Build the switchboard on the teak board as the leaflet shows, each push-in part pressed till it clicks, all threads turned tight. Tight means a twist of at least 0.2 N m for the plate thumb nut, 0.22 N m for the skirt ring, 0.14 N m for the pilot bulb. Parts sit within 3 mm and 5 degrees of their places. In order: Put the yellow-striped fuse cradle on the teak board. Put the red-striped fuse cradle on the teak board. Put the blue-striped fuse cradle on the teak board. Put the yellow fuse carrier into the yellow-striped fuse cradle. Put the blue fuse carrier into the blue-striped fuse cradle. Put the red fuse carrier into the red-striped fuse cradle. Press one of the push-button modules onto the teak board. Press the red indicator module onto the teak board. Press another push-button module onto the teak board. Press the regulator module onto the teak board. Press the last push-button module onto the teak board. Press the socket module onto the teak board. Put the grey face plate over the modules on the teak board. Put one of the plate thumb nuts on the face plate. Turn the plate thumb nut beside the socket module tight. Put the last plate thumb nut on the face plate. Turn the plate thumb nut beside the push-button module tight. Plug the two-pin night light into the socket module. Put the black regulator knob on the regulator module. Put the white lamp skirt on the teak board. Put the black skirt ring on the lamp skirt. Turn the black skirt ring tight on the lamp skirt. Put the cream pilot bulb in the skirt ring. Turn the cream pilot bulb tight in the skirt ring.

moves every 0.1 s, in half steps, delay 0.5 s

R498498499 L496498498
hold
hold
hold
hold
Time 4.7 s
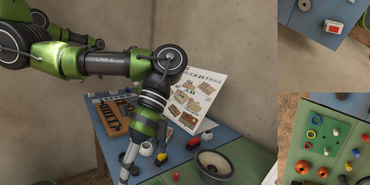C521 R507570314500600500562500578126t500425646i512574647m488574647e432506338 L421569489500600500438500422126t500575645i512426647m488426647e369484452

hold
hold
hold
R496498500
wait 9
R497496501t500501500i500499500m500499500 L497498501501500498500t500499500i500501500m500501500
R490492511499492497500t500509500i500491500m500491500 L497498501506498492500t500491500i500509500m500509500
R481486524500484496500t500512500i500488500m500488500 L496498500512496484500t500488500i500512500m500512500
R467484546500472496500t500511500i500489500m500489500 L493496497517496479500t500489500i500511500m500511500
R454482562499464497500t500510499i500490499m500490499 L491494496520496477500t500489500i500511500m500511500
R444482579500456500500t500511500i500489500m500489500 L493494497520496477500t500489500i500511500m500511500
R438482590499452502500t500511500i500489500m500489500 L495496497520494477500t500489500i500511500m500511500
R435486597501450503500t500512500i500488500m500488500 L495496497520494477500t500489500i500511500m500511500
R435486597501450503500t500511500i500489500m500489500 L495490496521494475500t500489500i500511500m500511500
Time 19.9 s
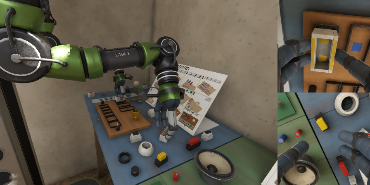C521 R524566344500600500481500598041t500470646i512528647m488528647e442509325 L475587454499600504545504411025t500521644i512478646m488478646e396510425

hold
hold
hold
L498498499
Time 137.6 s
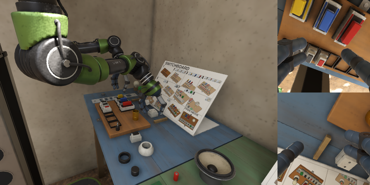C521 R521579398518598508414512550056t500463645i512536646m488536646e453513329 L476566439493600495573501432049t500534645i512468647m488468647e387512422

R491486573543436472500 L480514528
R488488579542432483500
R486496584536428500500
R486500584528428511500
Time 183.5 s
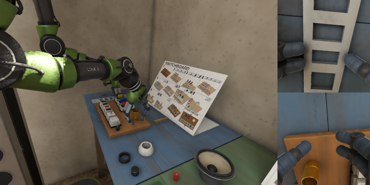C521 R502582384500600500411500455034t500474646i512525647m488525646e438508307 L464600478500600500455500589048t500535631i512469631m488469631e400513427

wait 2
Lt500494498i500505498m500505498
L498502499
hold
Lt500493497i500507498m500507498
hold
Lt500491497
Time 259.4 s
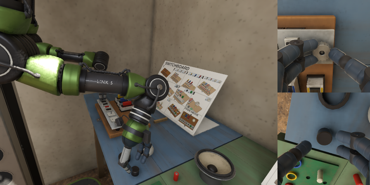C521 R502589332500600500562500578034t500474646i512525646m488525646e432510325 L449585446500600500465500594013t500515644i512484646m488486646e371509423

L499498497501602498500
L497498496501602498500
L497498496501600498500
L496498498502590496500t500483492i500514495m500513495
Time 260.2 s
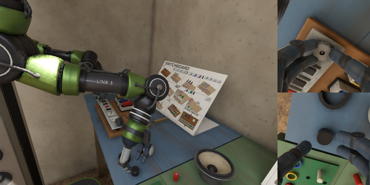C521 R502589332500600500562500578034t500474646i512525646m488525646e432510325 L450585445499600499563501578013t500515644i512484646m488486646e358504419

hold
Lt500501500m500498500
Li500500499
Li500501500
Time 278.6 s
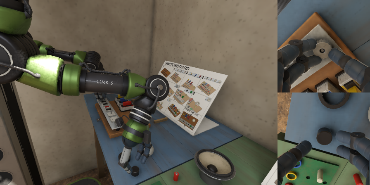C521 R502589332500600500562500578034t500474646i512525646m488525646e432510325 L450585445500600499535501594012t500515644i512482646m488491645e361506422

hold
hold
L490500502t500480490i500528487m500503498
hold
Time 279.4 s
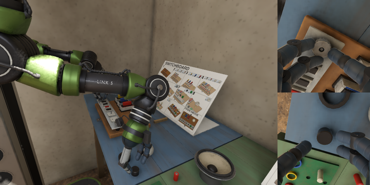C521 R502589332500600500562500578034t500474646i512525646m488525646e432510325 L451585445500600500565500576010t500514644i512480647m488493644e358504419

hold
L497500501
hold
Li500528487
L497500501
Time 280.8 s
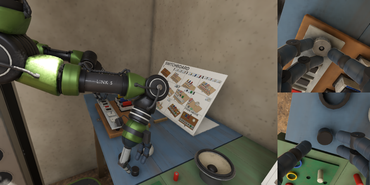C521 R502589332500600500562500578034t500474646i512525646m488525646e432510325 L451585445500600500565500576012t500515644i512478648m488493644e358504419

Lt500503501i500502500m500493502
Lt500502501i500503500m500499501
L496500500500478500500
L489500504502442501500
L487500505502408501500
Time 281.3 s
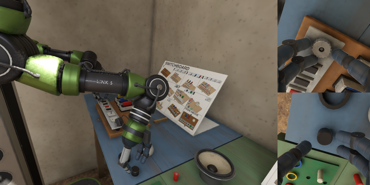C521 R502589332500600500562500578034t500474646i512525646m488525646e432510325 L451585445500600500565500576026t500521644i512474647m488482644e358504419

L489498504502388501500
L494498504503404499500
L497498501503438499500
hold
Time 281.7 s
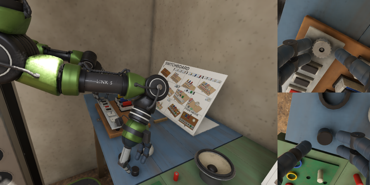C521 R502589332500600500562500578034t500474646i512525646m488525646e432510325 L450585445500600500564501577032t500524645i512475647m488476646e358504419

hold
hold
hold
hold
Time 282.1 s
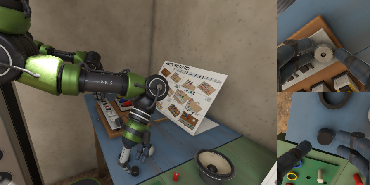C521 R502589332500600500562500578034t500474646i512525646m488525646e432510325 L449585445500600500517500599032t500525645i512476647m488476646e363506423

hold
L498500499
hold
hold
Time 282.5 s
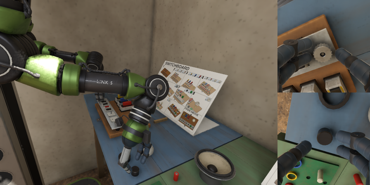C521 R502589332500600500562500578034t500474646i512525646m488525646e432510325 L449585446500600501505499600032t500525645i512476647m488476646e364507423

L500500500499502502500
L502500501499504502500t500495499i500504499m500504499
Lt500497500i500503500m500503500
L500498500500504500500t500490500i500511500m500510500
Lt500491497i500507498m500507498
Lt500498500i500502500m500501500
Lt500498500i500501500m500501500
Lt500487495i500510497m500510497
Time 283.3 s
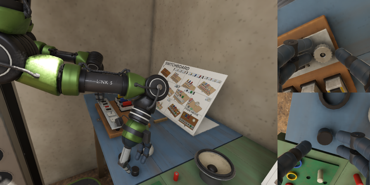C521 R502589332500600500562500578034t500474646i512525646m488525646e432510325 L449585446499600500505500600030t500524645i512476646m488477646e365507423

Lt500476489i500519493m500519493
L498500499500502500500t500471484i500522490m500523490
L500498500500512500500
L499498497500524500500
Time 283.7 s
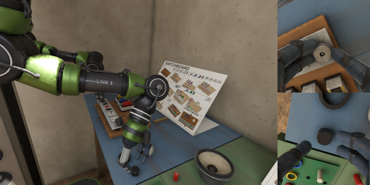C521 R502589332500600500562500578034t500474646i512525646m488525646e432510325 L449585446499600500507500600019t500519645i512483646m488481646e365507423

L499498497500534500500t500473486
L499498497500538500500
L501498498500540500500
L501498498501540498500
L501498498499540497500
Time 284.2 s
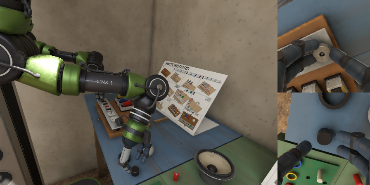C521 R502589332500600500562500578034t500474646i512525646m488525646e432510325 L449585446499600500509500600014t500516644i512485646m488484646e364507423

L501498498499538497500
L501498498500532500500
L500500500500498500500
hold
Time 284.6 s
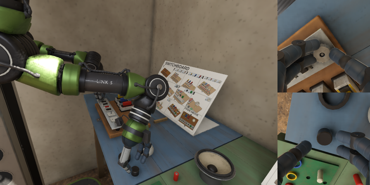C521 R502589332500600500562500578034t500474646i512525646m488525646e432510325 L449585446499600500527500596013t500516644i512487645m488484646e362506422

hold
hold
hold
Lt500476488i500516493m500520491
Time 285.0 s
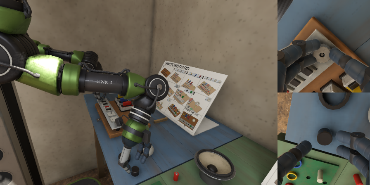C521 R502589332500600500562500578034t500474646i512525646m488525646e432510325 L449585446500600500546501589013t500516644i512487645m488484646e359505421

Lt500489496i500508498m500510497
Lt500501500i500499500m500500501
Lt500502500i500498500m500498500
L499500497t500503500i500498500m500497500
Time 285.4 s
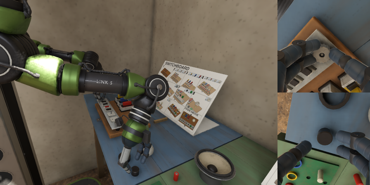C521 R502589332500600500562500578034t500474646i512525646m488525646e432510325 L449585446500600499541501591013t500515644i512487645m488484646e360505421

Lt500502500i500498500
Li500498500
Lt500501500
Li500499499
L500488500
L500474500
L511460514t500508500i500490501m500492500
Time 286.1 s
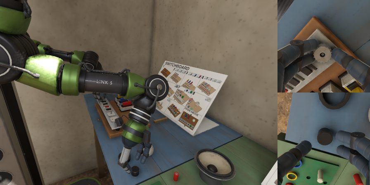C521 R502589332500600500562500578034t500474646i512525646m488525646e432510325 L449585446500600500541501591021t500520644i512483646m488480646e359505421

L529454532t500509501i500489502m500491500
L552456557500498500500t500508501
L573464578500496500500t500505501i500495501
L587472591m500498500
L594480599502496501500
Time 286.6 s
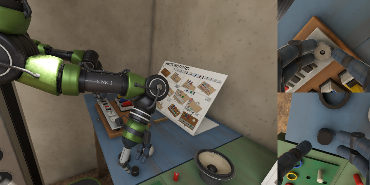C521 R502589332500600500562500578034t500474646i512525646m488525646e432510325 L449583446500600500541501591022t500520644i512482645m488480646e359505421

L597484603503494499500i500499500
L598486605
L596488605501494498500
L596488605
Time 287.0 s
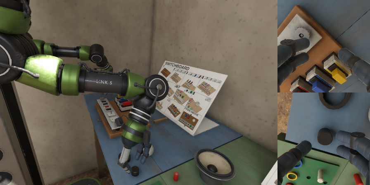C521 R501589332500600500562500578034t500474646i512525646m488525646e432510325 L457576455500600499540501592041t500530646i512472647m488471646e366507418

L596490605503494499500
L596492605
L597498603503494499500
L595504602
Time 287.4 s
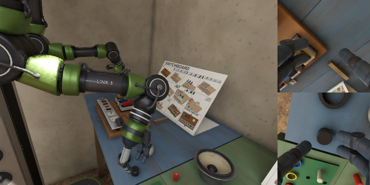C521 R502589332500600500562500578034t500474646i512525646m488525646e432510325 L473574471500600500538501593042t500530646i512471647m488471646e385512420

L590512595501494498500
L579522585
L560530565
L539536543501498498500
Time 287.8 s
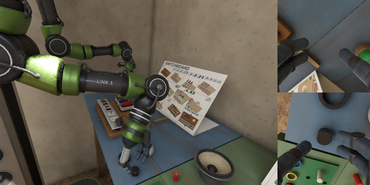C521 R502589332500600500562500578034t500474646i512525646m488525646e432510325 L489573488500600500535500594042t500530646i512471647m488471646e404512429

L520528523
hold
L501506503
hold
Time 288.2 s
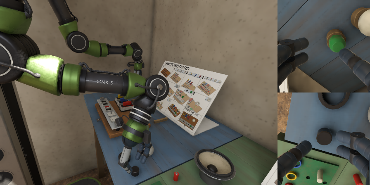C521 R502589332500600500562500578034t500474646i512525646m488525646e432510325 L503576503500600500533500594042t500530646i512471647m488471646e423508441

hold
hold
L497516501500498500500
L496534500
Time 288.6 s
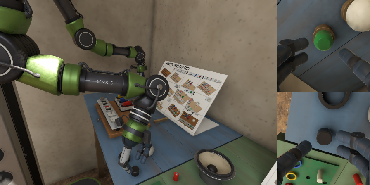C521 R502589332500600500562500578034t500474646i512525646m488525646e432510325 L507580507500600500532500595042t500530646i512471647m488471646e430504446

L494546499
L494546499
L496532500
hold
hold
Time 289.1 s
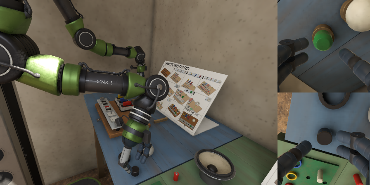C521 R502589332500600500562500578034t500474646i512525646m488525646e432510325 L507581507500600500532500595042t500530646i512471647m488471646e430504446

Lt500495500i500504500m500504500
Lt500488500i500512500m500512500
Lt500488500i500512500
Lt500498500i500501500m500501500
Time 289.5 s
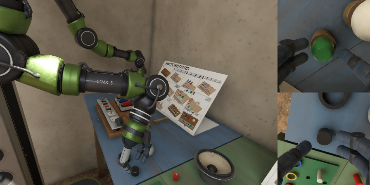C521 R502589332500600500562500578034t500474646i512525646m488525646e432510325 L507588507500600500531500595042t500530646i512471647m488471646e432503448

Lt500491497i500507498m500506498
Lt500480491i500515494m500514495
Lt500471485i500524490m500523491
Lm500523491
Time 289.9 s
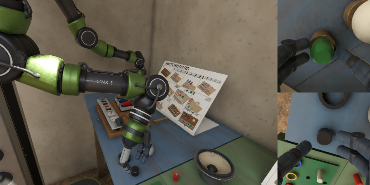C521 R502589332500600500562500578034t500474646i512525646m488525646e432510325 L507589508500600500531500595034t500526646i512475647m488474647e432502448

Lt500473487i500525490m500524490
hold
hold
hold
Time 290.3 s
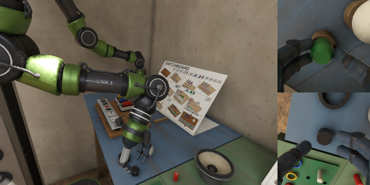C521 R502589332500600500562500578034t500474646i512525646m488525646e432510325 L507589508500600500531500595024t500520645i512479647m488479646e432502448

hold
hold
L498496499
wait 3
L498484499t500475488i500525489
L499468497500498500500
L497450492500494500500
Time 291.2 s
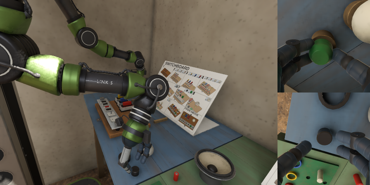C521 R502589332500600500562500578034t500474646i512525646m488525646e432510325 L507588508500600500531500595022t500518644i512479647m488479646e432502448

L494438479500486500500
L487438454500466500500
L480442428500446500500
L475452405499428502500
L471462395499420502500
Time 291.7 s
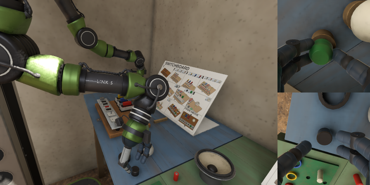C521 R502589332500600500562500578034t500474646i512525646m488525646e432510325 L507587508500600500531500595022t500518644i512479646m488479646e432503447

L469472389499414502500
L469480389500414500500
L469486389497414501500
L470488388498414499500
